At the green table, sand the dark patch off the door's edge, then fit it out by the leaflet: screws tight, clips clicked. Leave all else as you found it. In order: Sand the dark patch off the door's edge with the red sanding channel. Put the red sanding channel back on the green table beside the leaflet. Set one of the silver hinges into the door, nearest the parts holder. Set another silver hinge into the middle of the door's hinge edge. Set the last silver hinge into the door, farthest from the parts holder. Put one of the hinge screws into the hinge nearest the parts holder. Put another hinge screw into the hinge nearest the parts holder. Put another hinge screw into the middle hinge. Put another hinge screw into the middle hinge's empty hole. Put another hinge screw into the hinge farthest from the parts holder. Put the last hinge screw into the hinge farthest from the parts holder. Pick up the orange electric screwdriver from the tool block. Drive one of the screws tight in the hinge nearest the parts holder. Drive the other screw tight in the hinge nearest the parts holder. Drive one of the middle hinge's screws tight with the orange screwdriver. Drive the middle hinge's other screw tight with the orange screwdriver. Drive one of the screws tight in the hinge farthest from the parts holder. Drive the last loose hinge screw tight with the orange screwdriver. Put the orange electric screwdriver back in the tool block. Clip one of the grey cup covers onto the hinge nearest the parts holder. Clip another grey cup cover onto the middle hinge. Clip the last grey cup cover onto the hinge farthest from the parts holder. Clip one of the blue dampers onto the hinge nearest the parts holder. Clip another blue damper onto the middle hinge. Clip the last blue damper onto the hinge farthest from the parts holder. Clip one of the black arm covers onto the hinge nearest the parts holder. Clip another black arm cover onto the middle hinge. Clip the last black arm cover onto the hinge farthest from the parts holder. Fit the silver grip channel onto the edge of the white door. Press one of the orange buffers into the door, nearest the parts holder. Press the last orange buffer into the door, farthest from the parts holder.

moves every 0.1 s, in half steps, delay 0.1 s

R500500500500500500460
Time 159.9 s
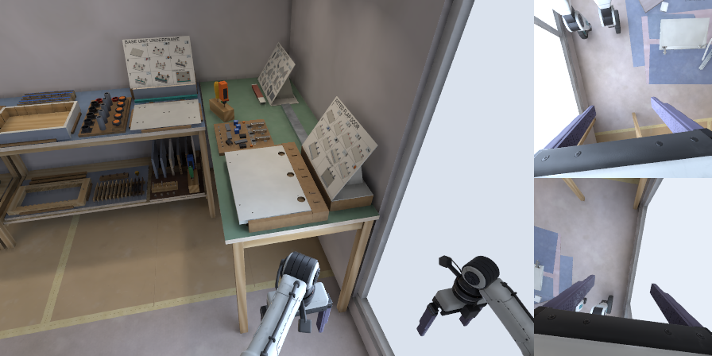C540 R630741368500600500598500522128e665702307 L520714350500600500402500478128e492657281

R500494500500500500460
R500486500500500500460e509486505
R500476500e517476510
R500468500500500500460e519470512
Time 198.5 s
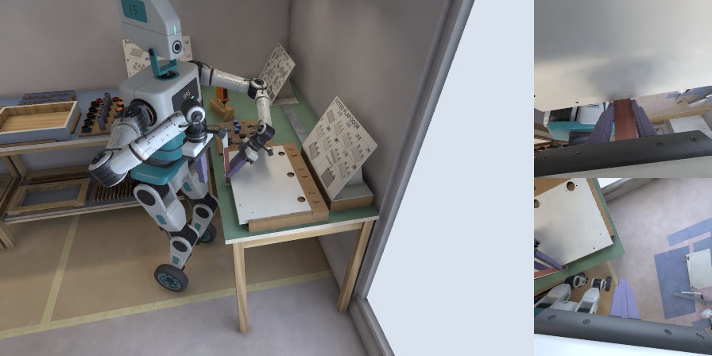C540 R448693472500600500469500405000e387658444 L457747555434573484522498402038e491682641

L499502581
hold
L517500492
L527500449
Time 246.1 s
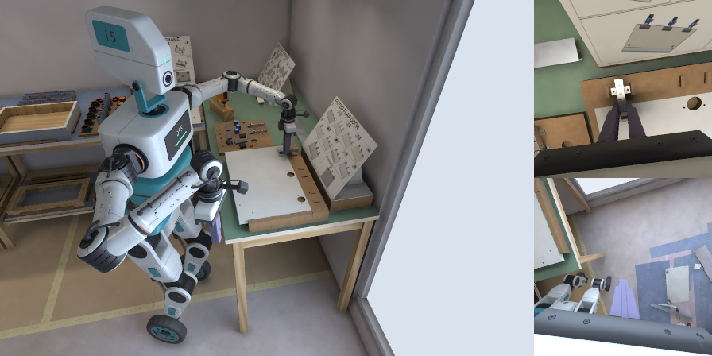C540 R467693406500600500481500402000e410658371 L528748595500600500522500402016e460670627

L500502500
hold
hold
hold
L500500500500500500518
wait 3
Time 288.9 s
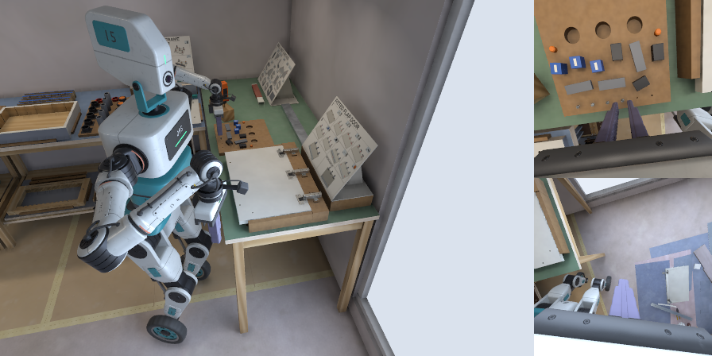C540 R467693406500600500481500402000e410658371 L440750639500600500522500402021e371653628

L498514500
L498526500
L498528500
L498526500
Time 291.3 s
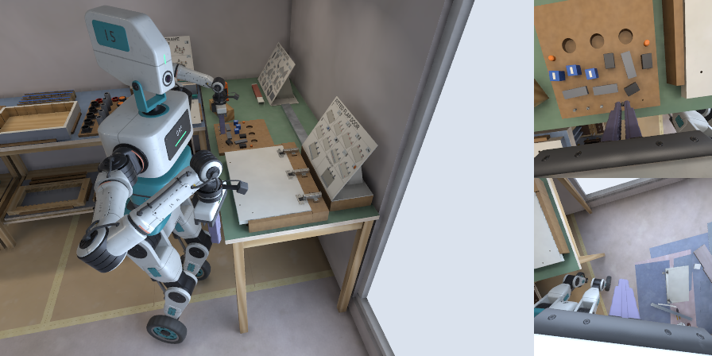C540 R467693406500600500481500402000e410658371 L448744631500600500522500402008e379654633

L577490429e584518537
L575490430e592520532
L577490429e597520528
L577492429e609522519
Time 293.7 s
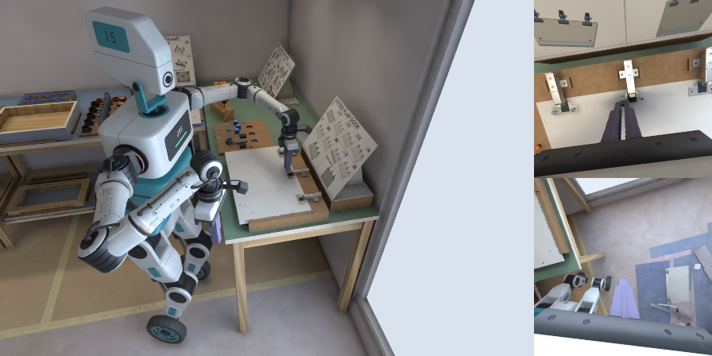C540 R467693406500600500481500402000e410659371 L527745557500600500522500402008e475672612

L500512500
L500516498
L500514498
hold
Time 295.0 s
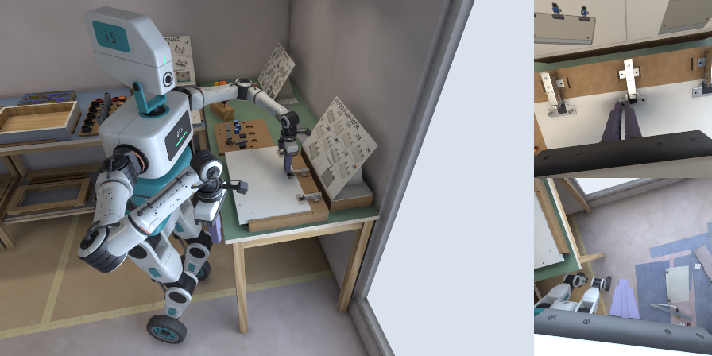C540 R467693406500600500481500402000e410659371 L527748557500600500522500402017e475673611

L500500500
hold
hold
hold
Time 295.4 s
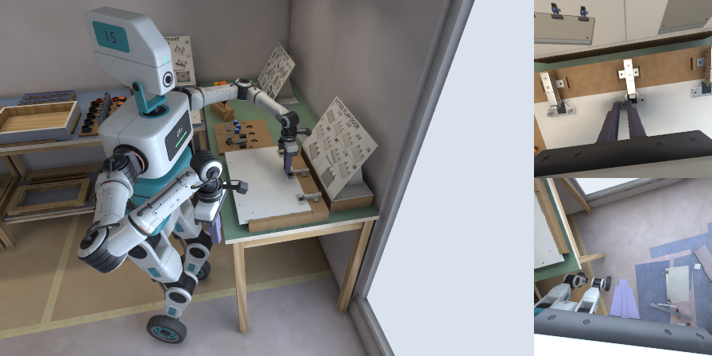C540 R467693406500600500481500402000e410659371 L527748557500600500522500402017e475673611

hold
L500480500
L496460502500500500504
L482454518
L462462540
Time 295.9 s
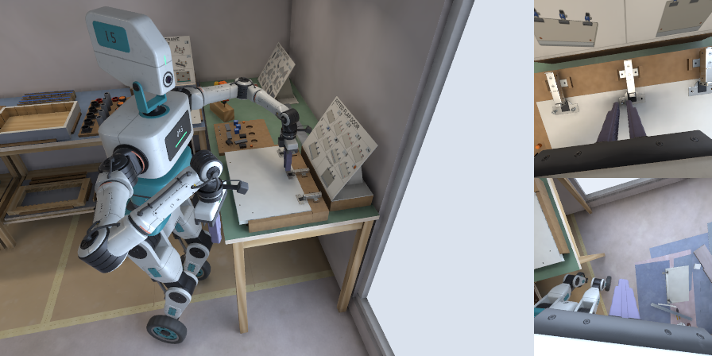C540 R467693406500600500481500402000e410658371 L526742558500600500522500402017e474670614

L444478558
L433494567
L429500570
L429502572
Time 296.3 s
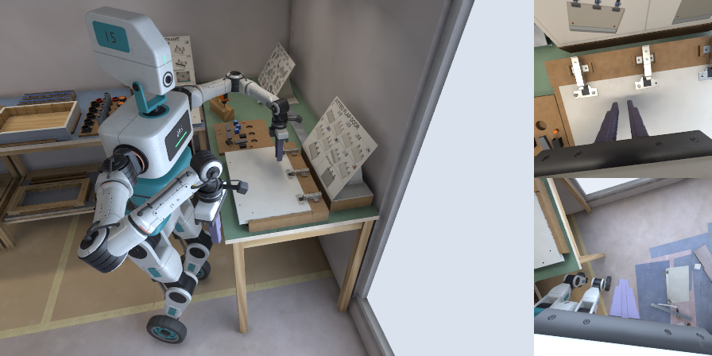C540 R467693406500600500481500402000e410659371 L513738571501600500522500402021e459668628

L429502572
L431500572
L431502570
L429502570
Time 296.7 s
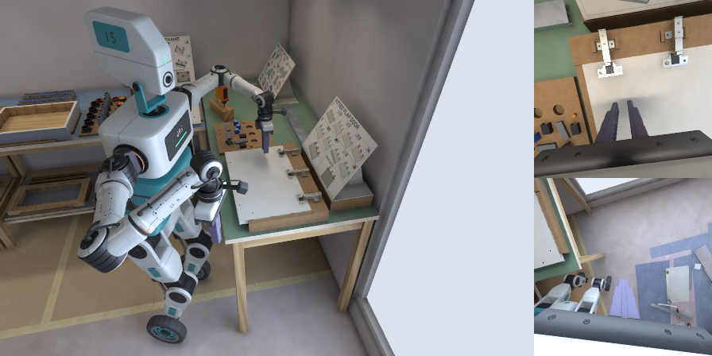C540 R467693406500600500481500402000e410659371 L498738587501600500522500402021e438666638

L429504572
L429504572
L429504572
L429506572
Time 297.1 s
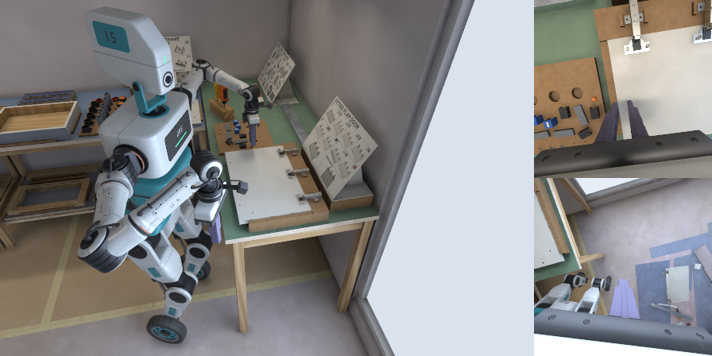C540 R467693406500600500481500402000e410659371 L482739603501600500522500402021e415661642

L431506570e401484492
L431506570e404490486
L431508572
L429510572
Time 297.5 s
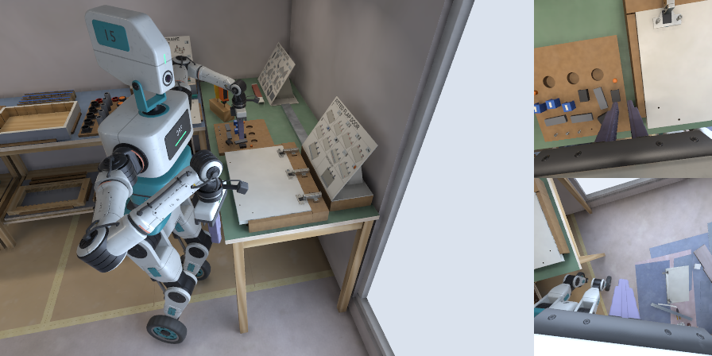C540 R467692406500600500481500402000e409657371 L466741619501600500522500402021e393657639

L429510572
L431510572e434490469
L431508572e440496468
L431510568e448496469
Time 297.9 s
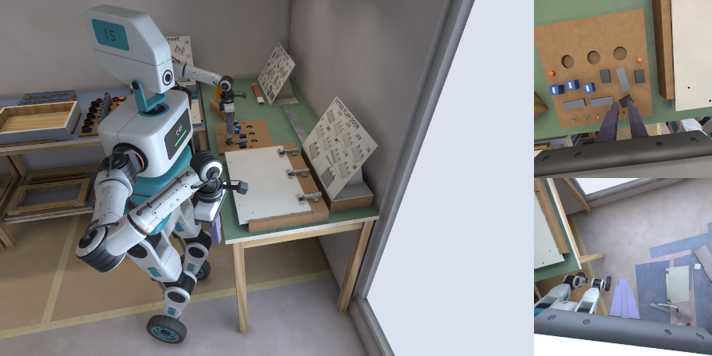C540 R467693406500600500481500402000e410658371 L451743636500600500522500402021e377655632

L438514561e459496474
L451520549e474502483
L471526531
L489528513
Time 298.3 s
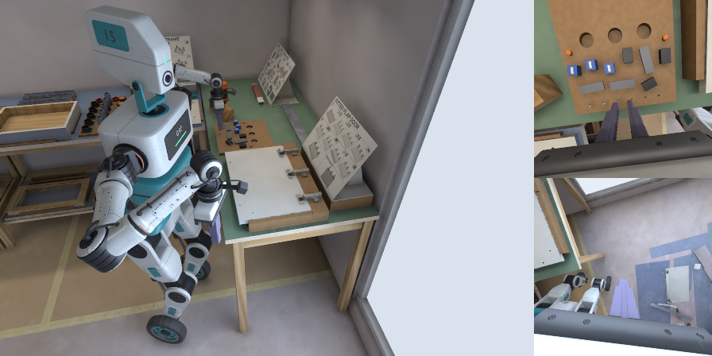C540 R467693406500600500481500402000e410658371 L438747648500600500522500402021e370655628

L496516504
L500504500
hold
hold
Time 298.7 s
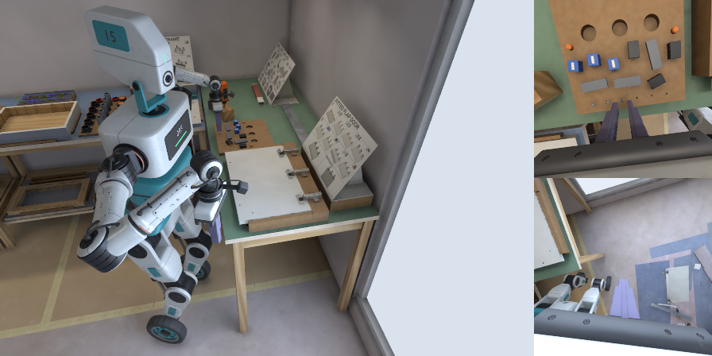C540 R467693406500600500481500402000e410658371 L438750649500600500522500402021e370655628

L498514500
L496526500
L498528502
L500526500
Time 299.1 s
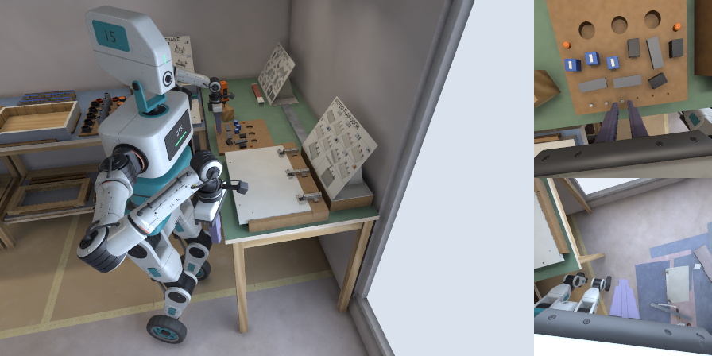C540 R467693406500600500481500402000e410658371 L437753649500600500522500402021e371656629

L500524500
L500518500e504512504
L500510500
hold
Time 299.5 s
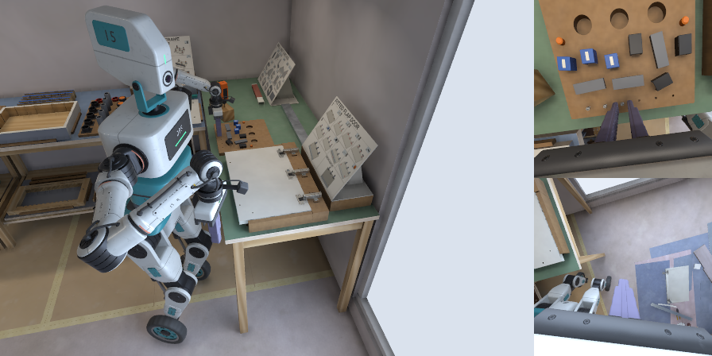C540 R467692406500600500481500402000e410658371 L437758649500600500522500402021e372658630

hold
L500500500500500500479
hold
hold
hold
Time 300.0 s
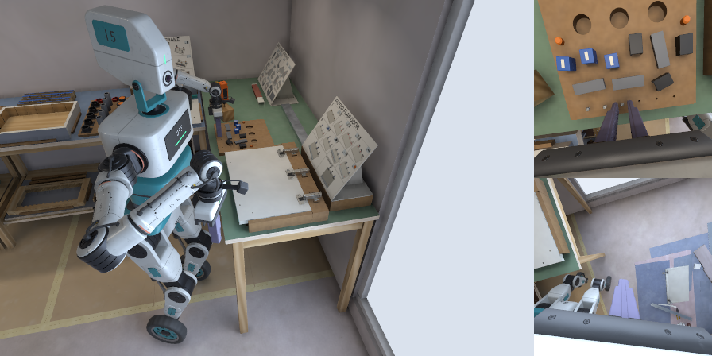C540 R467693406500600500481500402000e410658371 L437758649500600500522500402008e372658630

hold
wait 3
L500480500
L502458498
L512444485
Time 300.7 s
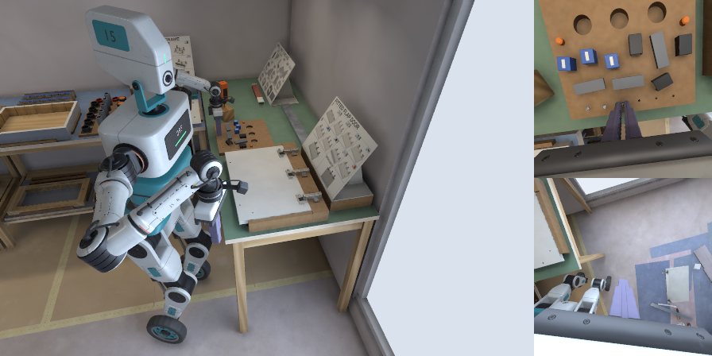C540 R467693406500600500481500402000e410658371 L437755649500600500522500402008e371656629

L527440469e504486500
L545458451e519500512
L561480433
L569492426
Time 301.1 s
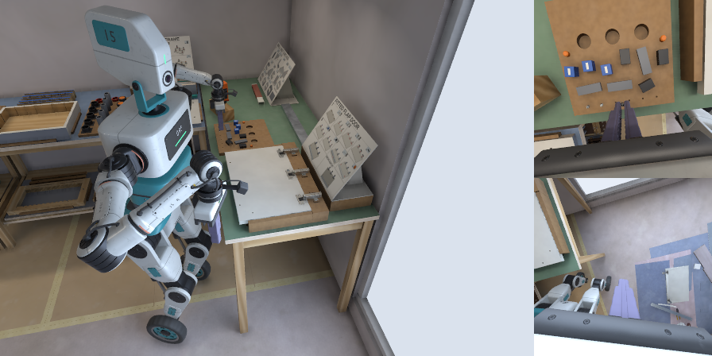C540 R467692406500600500481500402000e410658371 L445745640500600500522500402008e375654631

L568494424
L568492424e572516533
L568492424e578520530
L569492426e583518527
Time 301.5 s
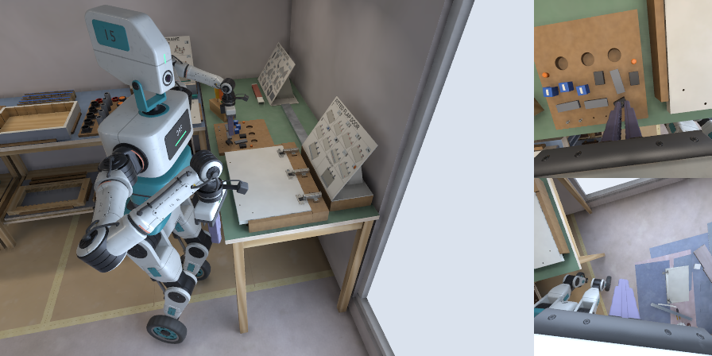C540 R467692406500600500481500402000e410658371 L460743623500600500522500402008e392657639

L566492425e589520523
L569492426e598516516
L568496424e604520509
L568494424
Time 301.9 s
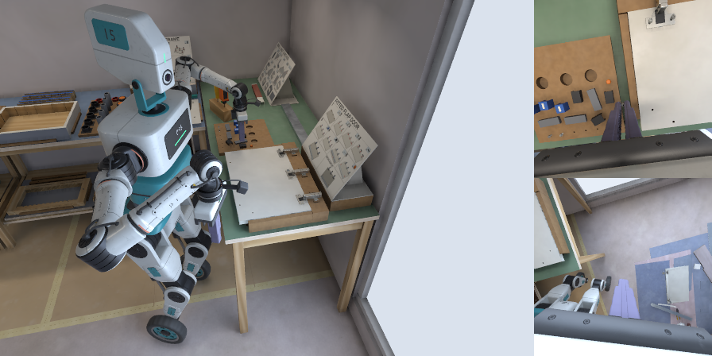C540 R467693406500600500481500402000e410658371 L475741606500600500522500402008e414661642

L569494426
L568496424
L566498425
L569498426
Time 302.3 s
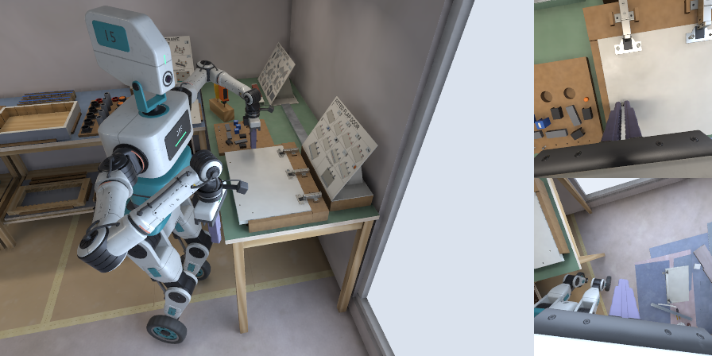C540 R467692406500600500481500402000e410658371 L490740589500600500522500402008e438665638

L569498426
L568498424e592506454
L568498424
L568498424
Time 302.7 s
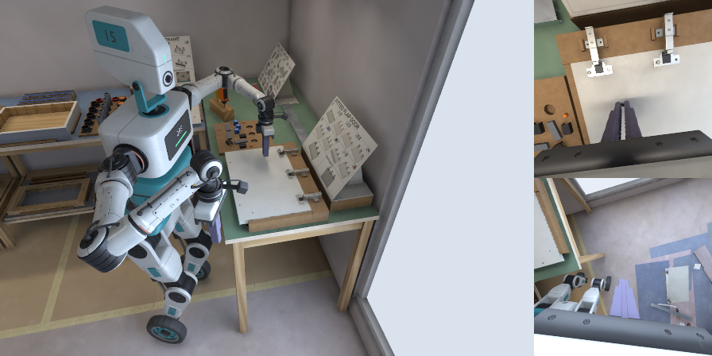C540 R467692406500600500481500402000e410658371 L506740573499600500522500402008e459668627

L566500425
L567500427
L567502427
L559506435
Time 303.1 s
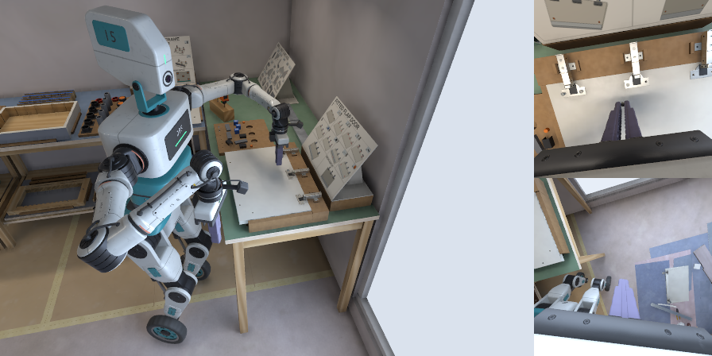C540 R467693406500600500481500402000e410658371 L520740556499600500522501402008e475670612

L549514447
L531524469
L513528489
L504516498
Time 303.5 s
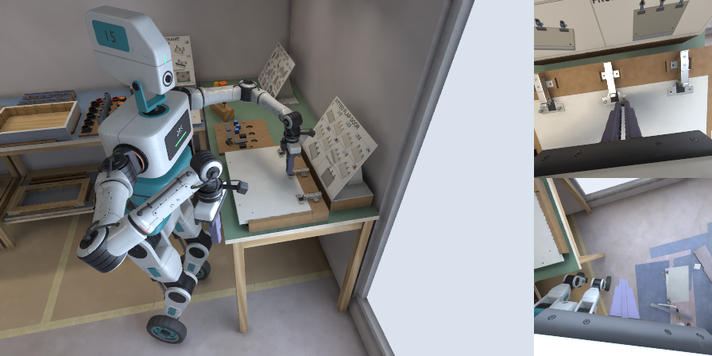C540 R467693406500600500481500402000e410658371 L529744546500600501522501402008e481672603

hold
hold
L498508500
L500514500
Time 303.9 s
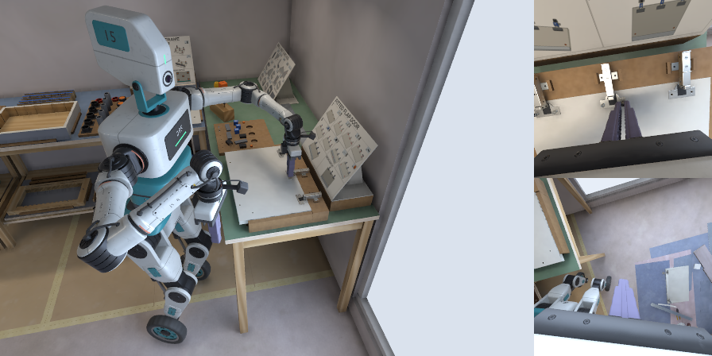C540 R467693406500600500481500402000e410658371 L530745546500600500522500402008e481672603

L500516500
L500514500
L500508500
hold
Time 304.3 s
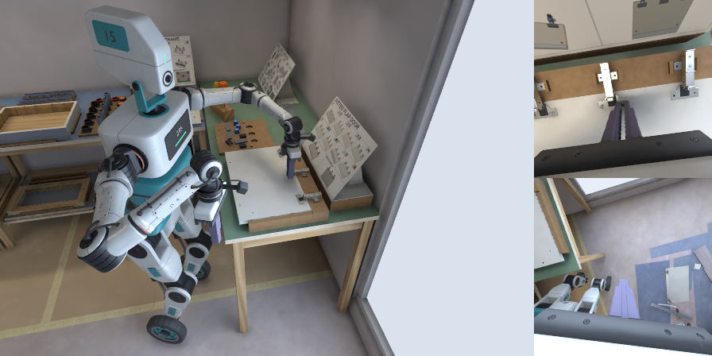C540 R467692406500600500481500402000e410658371 L530747546500600500522500402008e481673603

hold
L502506500
L504504502
L502504502
L500504504
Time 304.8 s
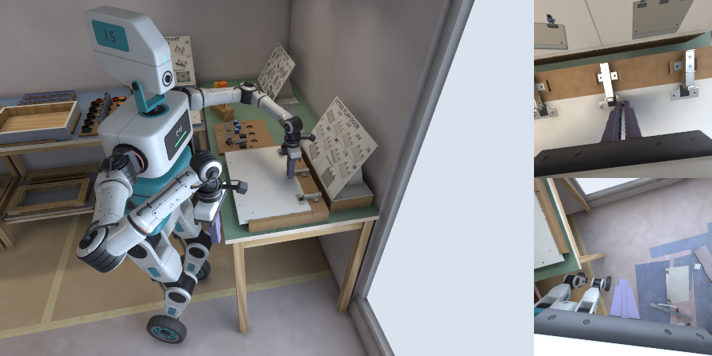C540 R467693406500600500481500402000e410658371 L530747546500600500522500402008e481673602

L498504502
hold
L496504500
L496504498
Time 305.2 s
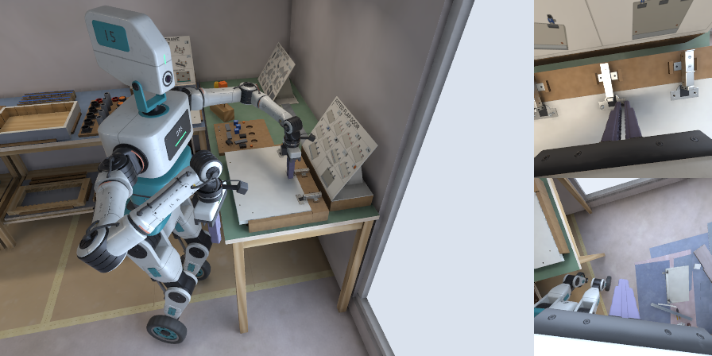C540 R467693406500600500481500402000e410658371 L530747546501600500522500402008e481673603

L498504498
L500504496
hold
L502504498
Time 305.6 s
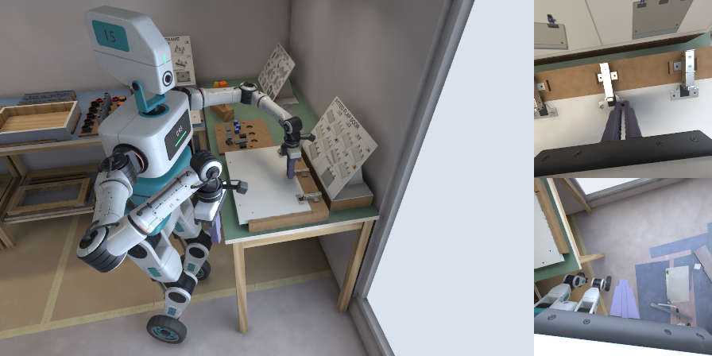C540 R467693406500600500481500402000e410658371 L530748546500600500522500402008e481674602

L504498498
R500500498 L504498500
hold
L502498498
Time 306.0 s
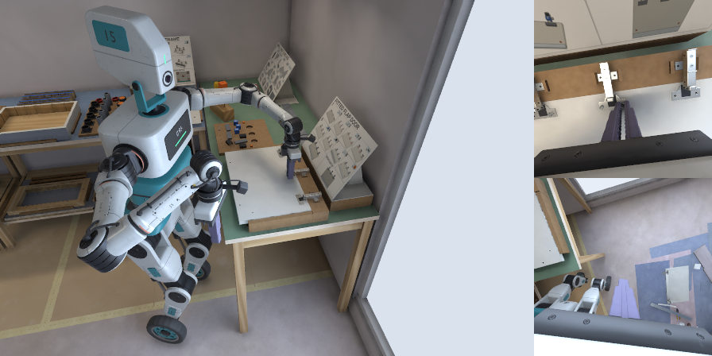C540 R467692406500600500481500402000e410658371 L529748546500600500522501402008e481674602

L502500498
L502502500
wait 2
R502500502
L502500500500500500510
L502500500500500500509
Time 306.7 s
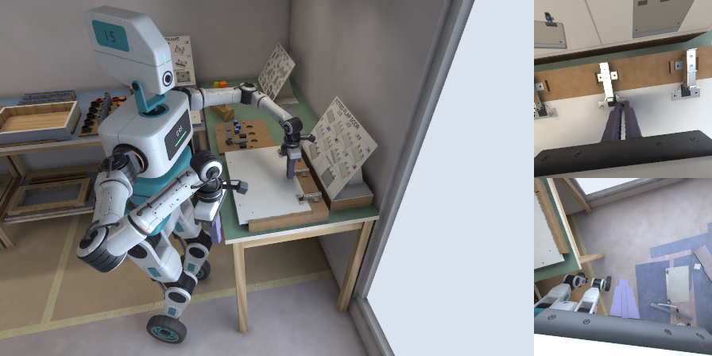C540 R467692406500600500481500402000e410658371 L529748546500600500522501402008e481674602

R500500500
hold
hold
hold
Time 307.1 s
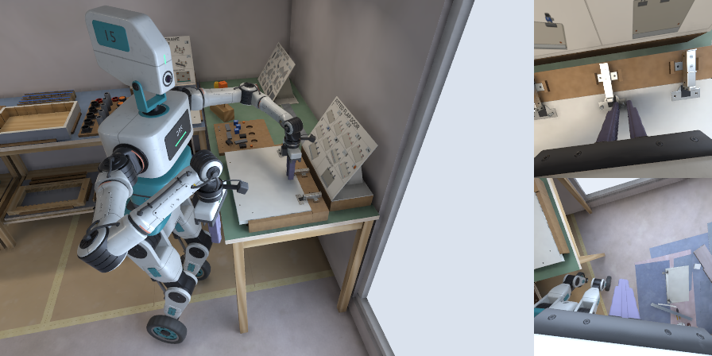C540 R467692406500600500481500402000e410658371 L530748546500600500522500402017e481674602

hold
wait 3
L498478500
L496458504500500500504
L480454524
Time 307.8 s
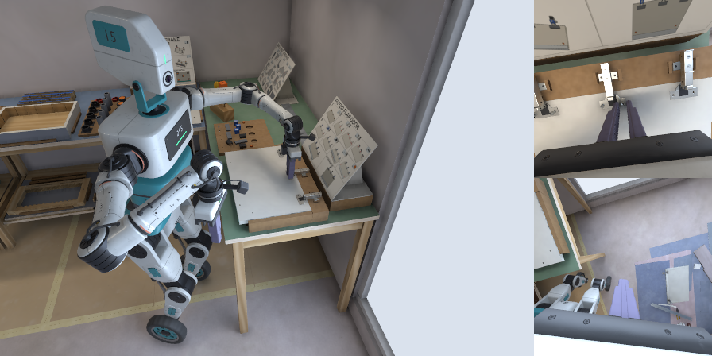C540 R467692406500600500481500402000e410658371 L529743546500600500522500402017e481672603

L459464549
L445480568e449482572
L436494577
L432500580
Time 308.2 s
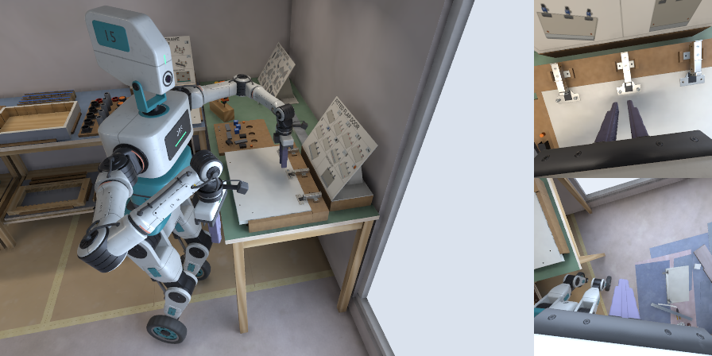C540 R467693406500600500481500402000e410658371 L518738560501600500522500402021e470668618

L432500580
L432502580
L432502580
L432502580
